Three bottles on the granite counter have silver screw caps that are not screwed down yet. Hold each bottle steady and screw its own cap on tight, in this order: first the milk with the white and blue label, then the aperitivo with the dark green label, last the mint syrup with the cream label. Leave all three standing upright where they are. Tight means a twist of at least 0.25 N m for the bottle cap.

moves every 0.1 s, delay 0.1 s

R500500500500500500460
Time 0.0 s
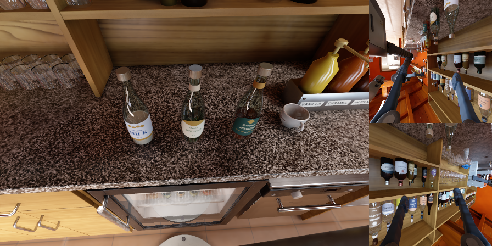C548 R523492315429520568436523427124e618533311 L439514291585523548456481588124e350575248

R498501501501499498460 L499503502497500498500
R495503502503497495460 L498507506494499496500
R489508504505494489500 L495515513487499491500
R483513506508491482500 L492523519479498487500
R477517507511487476500 L490532527470497482500
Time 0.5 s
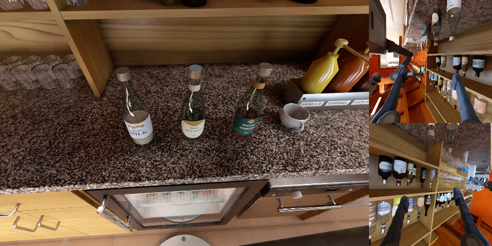C548 R521494316428524565442532425124e617533312 L438518294586522546454495589124e352580248

R472520509514484472500 L488539533463496480500
R469523510515481469460 L489544536458495479500
R467525511516479469475 L489546539456495480500
R466526510516478469500 L490546539454494481500
R467526511516477469500e477490514 L491546539453494483500
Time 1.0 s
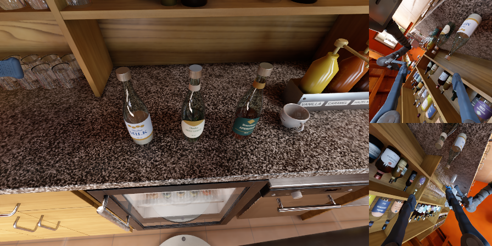C548 R509502319427542554481564425075e612530316 L433534308590521539456553572124e356593244

R467526511515476470500 L492545538452493485500e500501495
R467526511515475470500 L493545537452493488500
R468527511515475471500 L493544535452492490500
R468527511515474472500 L493543533452491493500
R468527511515474472500 L493543531451489495500
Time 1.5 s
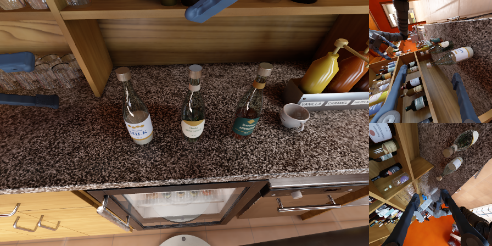C548 R496513324432562540533574442062e601524321 L430552322591528531465592518124e355590244

R468527511514473473500 L493542529451488498500e492476512
R468527511514472473500 L493542526452486500500e494478516
R469527511514472474500 L494542523452485502500e496481520
R469527511514471474500 L495542520452484504500e499483523
R469528511513471475500 L497542518453484506500
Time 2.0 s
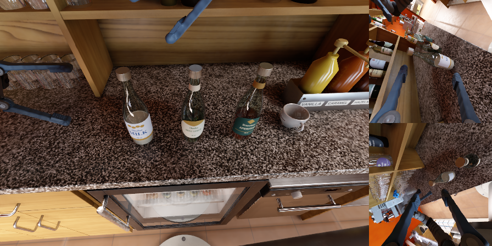C548 R483523328445578530575562477062e588517324 L428568333586546521469582452124e353582250

R469528511513470475500 L500541516454483507500
R469528511512470476500 L504541514454482508500
R469527511512470476500 L511541512455482509500
R470526511512470477500 L519541510457482510500
R473524511511471479500 L527538507463485510500
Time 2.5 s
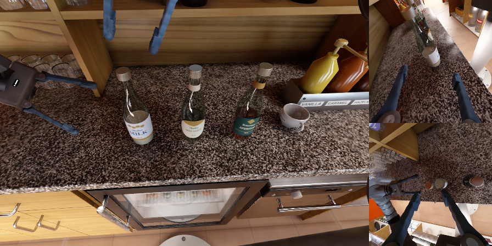C548 R471534333463590524592533520062e572508325 L431585338578563505480533408124e356580263

R476521509509474482500 L534533504470487509500
R481517507507479486500 L534526502478491507500
R486512505505485489500 L529518501485494505500
R491508503503490493500 L520511500491496503500
L512506500
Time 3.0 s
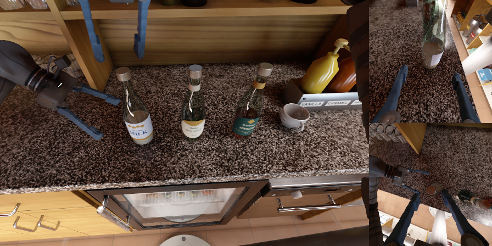C548 R464541335475594524587512547062e560504324 L442595339571570494490501400124e363582274

hold
hold
hold
hold
R499503501498501499500 L508502499
R499506503496502496500 L518505499
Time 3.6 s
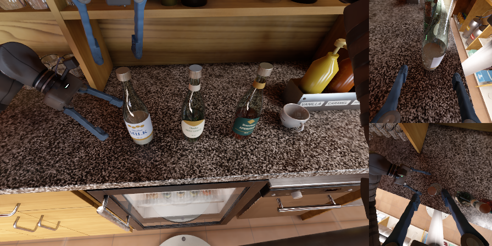C548 R463541336476594524587510549062e559503324 L444595339571570494491500400124e363583275

R497512505492504493500e481502501 L532509497e514515511
R497517506489505490500e473502501 L541511497e519519514
R497522506486507488500 L544511496
R497524505485507486500 L541510497500500500460
R498522503486507487500 L533508497500500500460
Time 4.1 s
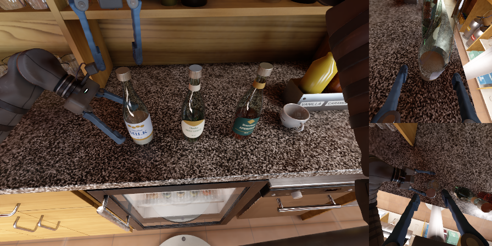C548 R462548338489599510591505541062e550504324 L458599338571570493491500400124e370589280

R499519501489506489500 L524506498500500500460
R500515500493505493500 L514503498
R500511500496503496460 L507502499500500499460
R500507500498502498460 L502501500500500499460
R500503500500501499460 L501500500500500500460
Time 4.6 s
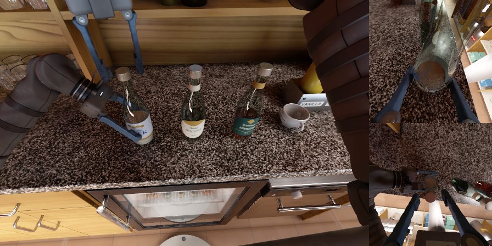C548 R462554338500600500594500535062e542505324 L465601338571570493491500400084e373591282

L500500500500500500460
L500500500500500500460
R500500500500500500460 L500500499500500500460
R500500500500500500490 L500500499500500500490
R500500500500500501490 L500500499499500500490
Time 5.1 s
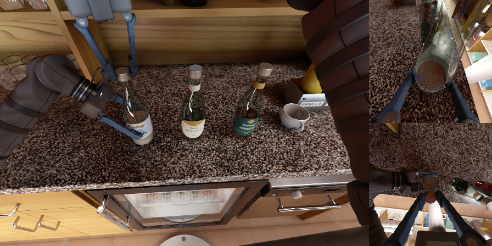C548 R462554338501600500594499535029e542505324 L465601338571570495491501400071e373591281

R500500500500503501490 L500501499499501500490
R500501500500519500500
R500501500500539500500
R500501500500557501500e500509505
R500501500500568501500e500511506
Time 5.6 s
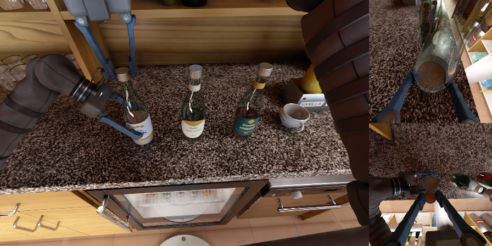C548 R462554338500600500600499503029e542506324 L465601338571570494491501400071e373591281

R500501500500573501500e500512506
R500501500500576501500e499511506
R500501500500576501500e499511506
R500501500500577501500e499512506
R500501500500577501500e499513506
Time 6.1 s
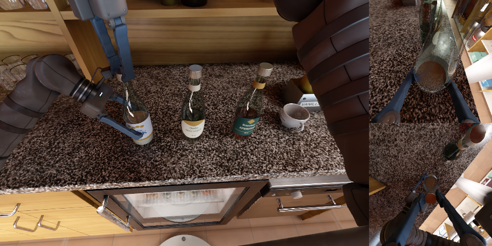C548 R462554338501600500556500417029e541510326 L465601338571570494491501400071e373591281

R500501500500577501500e499513506
R500501500500577501500e498513506
R500501500500577500500e498514506
R500501500501577500500e497514506
R500501500501577500500e496515505
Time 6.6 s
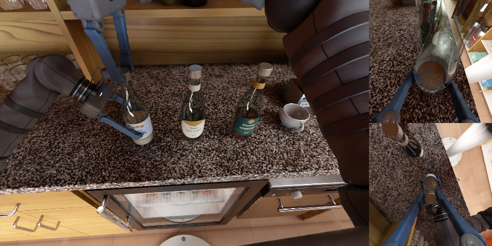C548 R462555338500600500457500410029e541515328 L465601338572570494491501400071e373591281

R500501500500577500500e496515505
R500501500500577500500e497511504
R500501500500577500500e498506502
R500501500500577500500e499502501
R500501500500577500500
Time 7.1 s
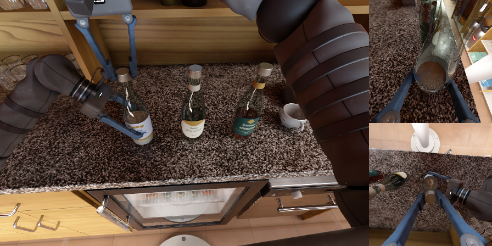C548 R462555338500600500400500492029e540519330 L465601338572570494491501400071e373591281

R500501500500577500500e499501500
R500501500500577500500e499499500
R500500500500576500500e499499500
R500500500500571500500e500499500
R500500500499564500500e499501500
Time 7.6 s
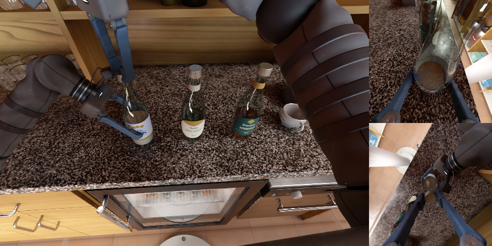C548 R462555338500600500442499581029e540519330 L465601338572570494490501400071e373591281

R500500500499555500500e500499500
R500500500499548500500
R500500500500539500500
R500500500500532500500
R500500500500522500500
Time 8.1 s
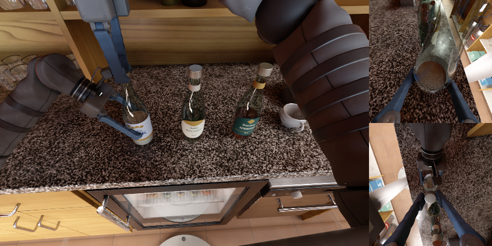C548 R462555338500600500495500600030e539520330 L465601338572569492488501401071e373591282

hold
hold
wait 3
R500500501500501500532 L500501500499498501540
L500501500499498501540
L500501500499498501540
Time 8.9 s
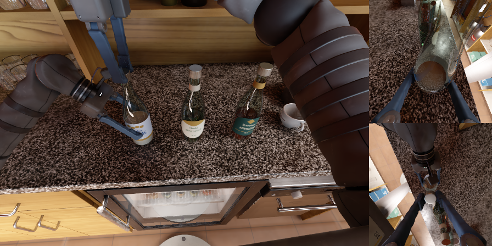C548 R462555338500600500508500600029e539520330 L465601338572570493490501401071e373591282

L500501500499499501540
L500500500499499501540
L500499500500499500521
hold
L500500500500500500500
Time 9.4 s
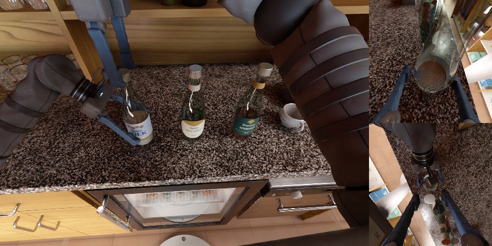C548 R462555338500600500509500600062e539520330 L465601337571570494491500400111e373591281

hold
hold
R500499500500498500500 L496499500501501500500
R500496499500493500500 L489497500503502501500
R500491500500485500500 L476493500508504502500
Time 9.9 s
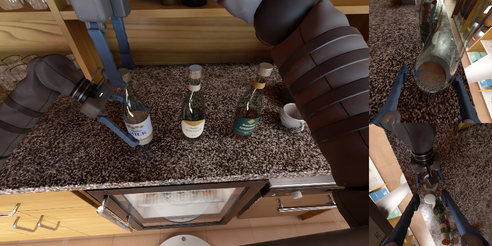C548 R462555338500600500508500600062e539520330 L464601337571570493490501400124e372591281

R500484500500475500500 L462488499513508503500
R501479500500467500500 L450484496518512504500
R501473500500462500500 L442480493522517505500
R504472500501459500500 L442478488525521506500
R507471500501458501500 L447478483527525507500
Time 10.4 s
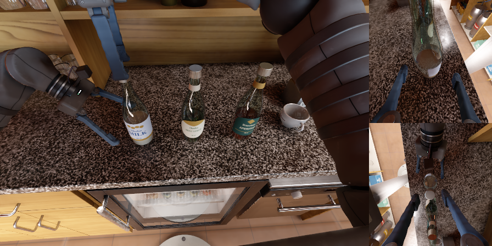C548 R462548338500600500471500596062e539511326 L448595336567574499476520405124e361581272

R514475500502458501500 L457480479527529508500
R520480500503458502500 L469482476528533509500
R525487501505458502500 L481484473527536510500
R528492501505458502500 L493487471526538510500
R530496501506458502500 L503489470525540511500
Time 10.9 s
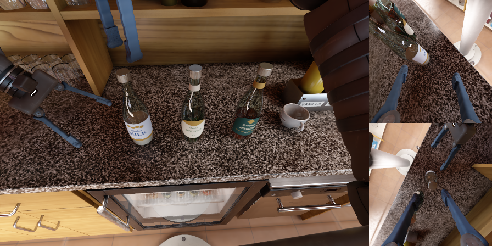C548 R468539338497600503424496564062e549504324 L433588328559581502438547437124e353570263

R531499501507458501500 L512491470525542511500
R531500501508458501500e541503502 L520493470524543512500
R531500501509458500500e540504500 L526494470523544512500
R531500501510458499500 L531496472522544512500
R531500501511458498500 L535497473521545512500
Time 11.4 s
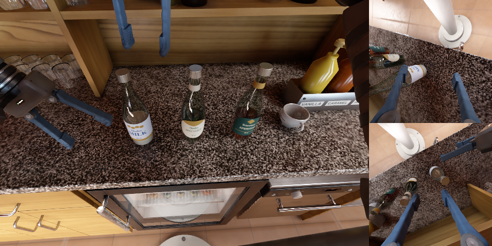C548 R480539339492599510401490512062e565505324 L439585316546589501411546498124e354564267

R531499501511459498500 L538498475521545512500
R531499501511459497500 L541499478521546512500
R531500501511459495500 L544499480520546511500
R530500501512459494500 L546500484520546511500
R530500501512460493500 L547501487519546511500
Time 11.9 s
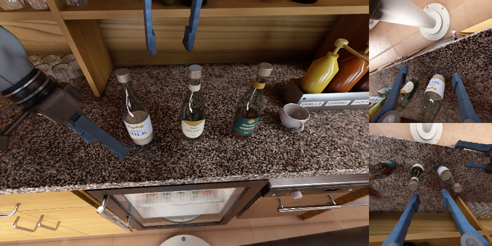C548 R493539339487597520411497455062e581505321 L455584307531595504425523562124e364558285

R531500501511460492500 L548502490519546511500e547478553
R532501501511460490500 L549503493520546511500
R532501500510460489500 L550503496520546511500
R531501500509460488500 L551504499521546511500
R531501500508460487500 L551504502521545511500
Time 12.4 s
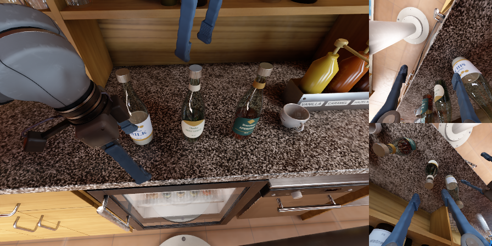C548 R505539339485595527448515416062e594505315 L474585303521597513476492597124e384548305

R531502501507460486500 L551505504522545511500
R531502500507460486500 L551505506522544512500
R532502501506460486500 L551506507522544513500
R532502500505460485500 L551506509522543514500e558468516
R532502500505460485500 L551507510522543514500e557470512
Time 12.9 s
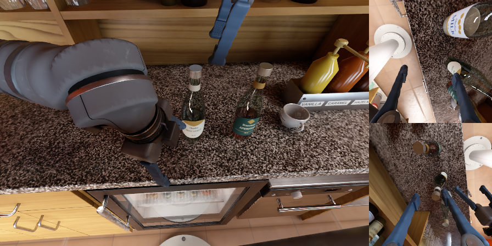C548 R517540339488595528502529404062e604505309 L494587305518594530538465586124e407533315

R531502500505460485500 L550507512522543515500e555471508
R532502500505460485500 L550507514523543516500e553470503
R531502500504460485500 L549507515523542517500e551471500
R531502500504460485500 L548507517523541518500
R531502500504460484500 L547508520522541519500
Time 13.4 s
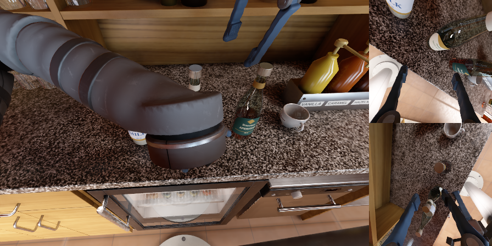C548 R530540340491595529557529423062e613505302 L514590310521586547584460536124e429522317

R532502500504460484500 L547509524522539520500
R531502500503461484500 L546510527521538521500
R529502501502461485500 L543510529519534520500
R526502501502462485500 L537510529517530518500
R520502501502466487500 L529508525514524515500e524496496
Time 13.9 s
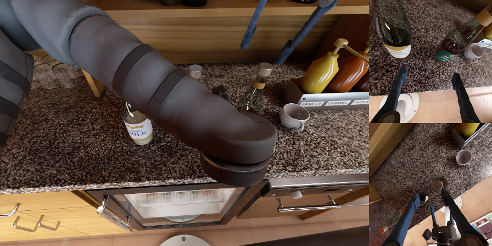C548 R542541340495595530593515465062e620506294 L532594320525577558597484480124e446514314

R515501500502472490500 L521506520511518511500e517499497
R510501500501481493500 L514504513507511507500
hold
L504500503502503501500
hold
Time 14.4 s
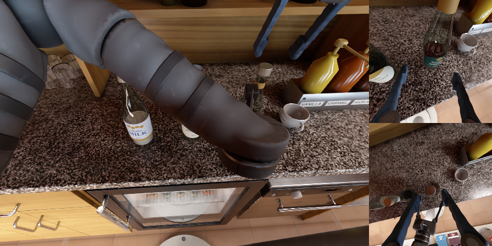C548 R547542340497595530600505496062e623507292 L539596327527573562592500460124e451513313

hold
hold
R500502501498500499500 L503502508
R500506503495500499500 L507505516
R499512505491500499500 L512508528
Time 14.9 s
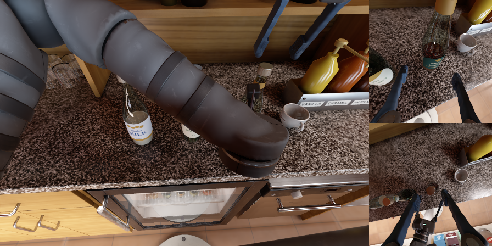C548 R547542340497596528600504496062e622507292 L540596329528573563591500459124e451514313

R499517507487500499500 L516511535
R499521507484500499500 L517510538
R499523506482500498500 L516510536500500500460
R500522504484500498500 L512508529500500500460
R500519502486500498500 L508505521500500500460
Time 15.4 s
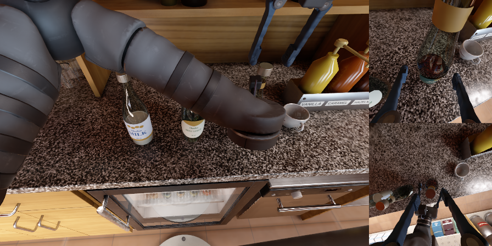C548 R547550342499600508600501496062e618507298 L546600342528573562591500459124e453520315

R500515501491500499500 L505503512
R500511500495500500460 L503501505500500500460
R500507500498500500460 L501500502500500499460
R500503500500500500460 L500500500500500499460
R500501500500500500500 L500500500500500499490
